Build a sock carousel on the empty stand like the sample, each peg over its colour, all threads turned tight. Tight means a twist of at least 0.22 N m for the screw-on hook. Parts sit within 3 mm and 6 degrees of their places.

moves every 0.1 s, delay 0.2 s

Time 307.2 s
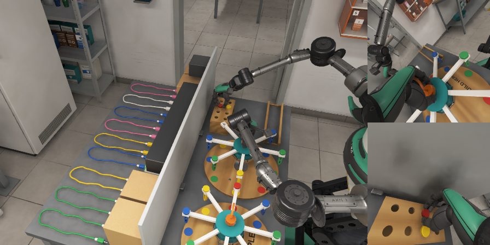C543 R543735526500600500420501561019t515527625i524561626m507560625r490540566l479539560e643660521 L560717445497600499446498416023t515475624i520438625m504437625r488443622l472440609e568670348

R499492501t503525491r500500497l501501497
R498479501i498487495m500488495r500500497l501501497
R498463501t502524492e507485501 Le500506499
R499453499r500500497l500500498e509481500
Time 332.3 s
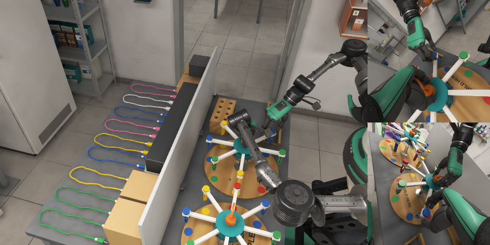C543 R592719463500600500409500459032t515524624i523572626m506571625r490540562l478540556e679665528 L560717445497600499446498416023t516475624i520438625m504437625r488443622l472440609e568670348

R499489502r500500502
R499478506500501500500l501499502
R500469520500505500500
R501467536500512499500 L499513498
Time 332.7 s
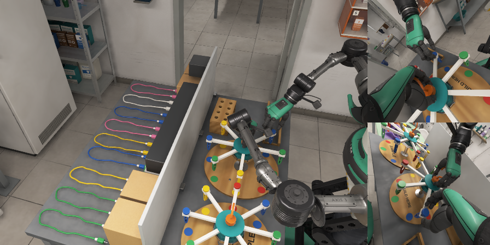C543 R592716463500600500409500459031t515524624i524570626m507570625r490540565l478540558e680665528 L560717445497600499446498416023t516475624i520438625m504437625r488443622l472440609e568670348

R503470550499519499500 L499510498
R504474558499526500500 L499506499
R504476562500529500500 L499503499
R504477562501530499500e516509494 L499500499
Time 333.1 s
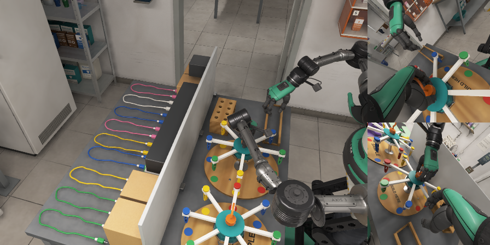C543 R593703479500600499402500478031t515524624i524570626m507570625r490540566l479539559e689667526 L560717445497600499446498416023t516475624i520438625m504437625r488443622l472440609e568670348

R504479557501527499500e509508496
R504482550500522500500 L499500499
R503485539500515500500
R502490527501509499500
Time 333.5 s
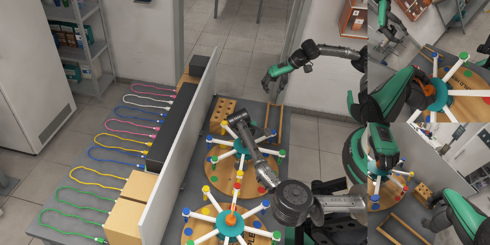C543 R595693506500600499402500521031t515524624i524570626m507570625r490540566l479539559e697672524 L559716445498600499446498416023t516475624i520437626m504437625r488443622l472440609e568670348

R501495514
R500499505501501500500
hold
R499500499
